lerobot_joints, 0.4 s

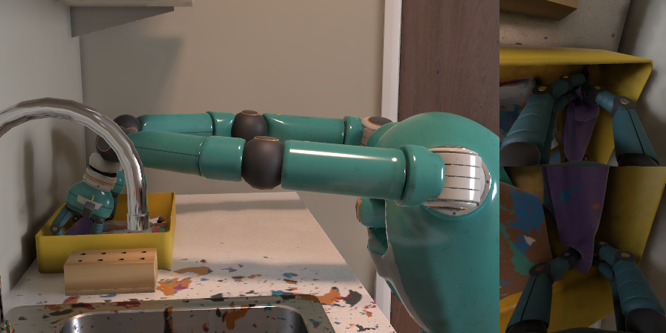R joints 120 30 -83 29 90 -69 25, 786 -123 25, 42 2 -91, 91 3 42, 0, tips 0 -8 144, 12 8 145, -12 8 145. L joints 120 25 -77 26 -99 72 33, 780 91 27, 42 2 -91, 90 6 42, 0, tips 0 7 144, 12 -5 145, -12 -8 146. Torso joints 394. Base. Camera 501 1267 412, -6 -98 -18, -100 7 -1
{"right_j1.pos": 119.7, "right_j2.pos": 30.0, "right_j3.pos": -83.4, "right_j4.pos": 29.3, "right_j5.pos": 90.2, "right_j6.pos": -69.0, "right_j7.pos": 24.7, "right_grip.pos": 0, "right_thumb_x.pos": 0.0, "right_thumb_y.pos": -8.0, "right_thumb_z.pos": 144.0, "right_index_x.pos": 11.5, "right_index_y.pos": 7.8, "right_index_z.pos": 145.4, "right_middle_x.pos": -11.5, "right_middle_y.pos": 7.9, "right_middle_z.pos": 145.3, "left_j1.pos": 119.5, "left_j2.pos": 24.8, "left_j3.pos": -76.8, "left_j4.pos": 26.4, "left_j5.pos": -98.8, "left_j6.pos": 72.2, "left_j7.pos": 32.6, "left_grip.pos": 0, "left_thumb_x.pos": 0.0, "left_thumb_y.pos": 6.7, "left_thumb_z.pos": 144.0, "left_index_x.pos": 11.5, "left_index_y.pos": -4.7, "left_index_z.pos": 145.1, "left_middle_x.pos": -11.5, "left_middle_y.pos": -8.0, "left_middle_z.pos": 146.2, "t1.pos": 393.7, "forward.pos": 0.0, "left.pos": 0.0, "turn_left.pos": 0.0}

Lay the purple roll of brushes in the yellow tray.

{"right_j1.pos": 119.7, "right_j2.pos": 30.5, "right_j3.pos": -83.5, "right_j4.pos": 30.4, "right_j5.pos": 90.0, "right_j6.pos": -69.1, "right_j7.pos": 25.3, "right_grip.pos": 0, "right_thumb_x.pos": 0.0, "right_thumb_y.pos": -6.0, "right_thumb_z.pos": 142.0, "right_index_x.pos": 11.5, "right_index_y.pos": 5.8, "right_index_z.pos": 144.4, "right_middle_x.pos": -11.5, "right_middle_y.pos": 5.9, "right_middle_z.pos": 144.3, "left_j1.pos": 119.7, "left_j2.pos": 25.2, "left_j3.pos": -76.8, "left_j4.pos": 27.5, "left_j5.pos": -98.9, "left_j6.pos": 72.5, "left_j7.pos": 33.2, "left_grip.pos": 0, "left_thumb_x.pos": 0.0, "left_thumb_y.pos": 3.7, "left_thumb_z.pos": 142.0, "left_index_x.pos": 11.5, "left_index_y.pos": -4.7, "left_index_z.pos": 144.1, "left_middle_x.pos": -11.5, "left_middle_y.pos": -5.0, "left_middle_z.pos": 144.2, "t1.pos": 393.7, "forward.pos": 0.0, "left.pos": 0.0, "turn_left.pos": 0.0}
